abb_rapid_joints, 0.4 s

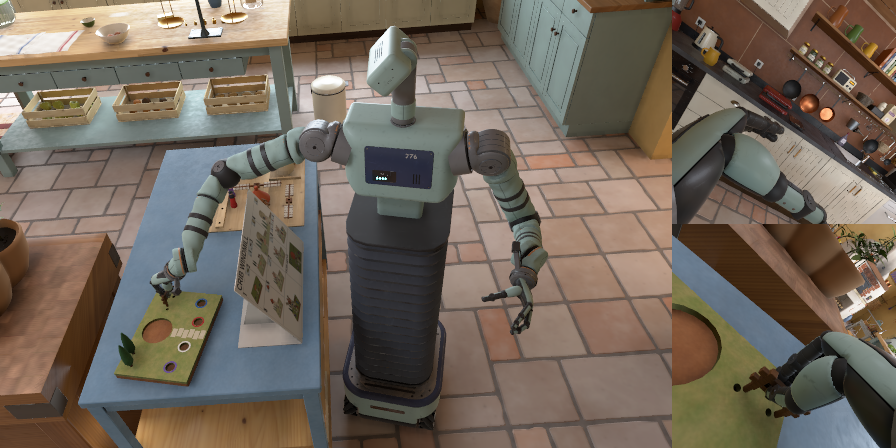R joints 16 72 -36 70 59 -82 126, 357 -683 910, -1 -8 -100, -1 -100 8, 0, tips 13 32 104, 19 43 106, 4 44 106. L joints -11 26 11 130 52 -38 86, 429 288 1144, 65 -76 -10, -76 -65 -2, 81, tips 13 10 103, 18 -89 104, 3 -89 105. Torso joints 378. Base. Camera 1208 140 2134, -70 -21 -68, -23 97 -6
T_ROB_R: MoveAbsJ [16.0,72.4,-35.8,70.1,58.7,-81.6,126.3], vmax, fine, tool0;
T_ROB_R: g_MoveTo 0.0;
T_ROB_R: Set_thumb [13.2,31.6,103.9];
T_ROB_R: Set_index [18.6,43.2,105.9];
T_ROB_R: Set_middle [3.8,43.6,105.6];
T_ROB_L: MoveAbsJ [-11.2,26.1,10.9,130.2,52.1,-37.5,86.2], vmax, fine, tool0;
T_ROB_L: g_MoveTo 80.6;
T_ROB_L: Set_thumb [12.7,10.3,103.3];
T_ROB_L: Set_index [17.8,-89.0,104.3];
T_ROB_L: Set_middle [3.4,-89.5,105.3];
Set_torso [378.3];
Set_base [0.0,0.0,0.0];

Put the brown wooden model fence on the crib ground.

T_ROB_R: MoveAbsJ [17.6,70.6,-36.5,68.3,56.9,-81.9,125.4], vmax, fine, tool0;
T_ROB_R: Set_thumb [15.2,42.6,99.9];
T_ROB_R: Set_index [17.6,36.2,102.9];
T_ROB_R: Set_middle [3.9,39.0,103.5];
